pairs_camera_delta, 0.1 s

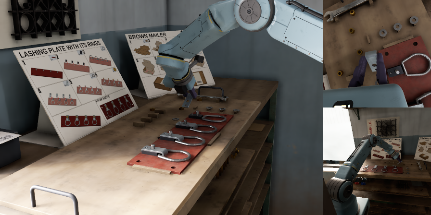R 106 -45 1231, 40 56 73, 82 14 -55, 24. Base. Camera 1187, -2 -96 -26

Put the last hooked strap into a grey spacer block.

position x=+13 y=+0 z=-4 rotation rx=-5.7 ry=+13.2 rz=+8.8 grip=-24 | base forward=+0 left=+0 turn_left=+0.0
